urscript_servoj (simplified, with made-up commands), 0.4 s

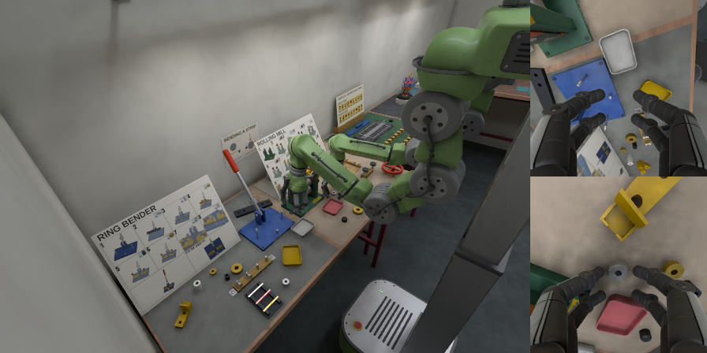R joints -18 -1 24 70 48 -116 -152, 442 -36 18, -8 14 -99, -87 -50 0, 36, tips 18 -26 146, 18 26 147, -18 26 147, -18 -26 146. L joints 5 -16 41 91 112 147 92, 440 266 151, 5 15 -99, -94 34 0, 35, tips 18 26 147, 18 -26 146, -18 -26 147, -18 26 146. Torso joints 830. Base. Camera -63 849 841, 61 -55 -58, -71 -71 -7
right: servoj([-0.3184, -0.0231, 0.4249, 1.2196, 0.8405, -2.0305, -2.6581])
right: rq_move(182)
right: set_thumb([0.018, -0.026, 0.146])
right: set_index([0.018, 0.026, 0.147])
right: set_middle([-0.018, 0.026, 0.147])
right: set_ring([-0.018, -0.026, 0.146])
left: servoj([0.0907, -0.2816, 0.7138, 1.5965, 1.9551, 2.5603, 1.6139])
left: rq_move(183)
left: set_thumb([0.018, 0.026, 0.147])
left: set_index([0.018, -0.026, 0.146])
left: set_middle([-0.018, -0.026, 0.147])
left: set_ring([-0.018, 0.026, 0.146])
set_torso([0.830])
set_base([0.000, 0.000, 0.0000])

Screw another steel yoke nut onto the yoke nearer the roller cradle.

right: servoj([-0.3174, -0.0241, 0.4237, 1.2206, 0.8379, -2.0265, -2.6616])
right: rq_move(224)
right: set_thumb([0.018, -0.014, 0.146])
right: set_index([0.018, 0.014, 0.147])
right: set_middle([-0.018, 0.014, 0.147])
right: set_ring([-0.018, -0.015, 0.146])
left: servoj([0.0891, -0.2803, 0.7107, 1.5966, 1.9566, 2.5582, 1.6171])
left: rq_move(182)
left: set_index([0.018, -0.025, 0.146])
left: set_middle([-0.018, -0.025, 0.146])
left: set_ring([-0.018, 0.025, 0.146])
set_base([0.000, 0.000, 0.0001])
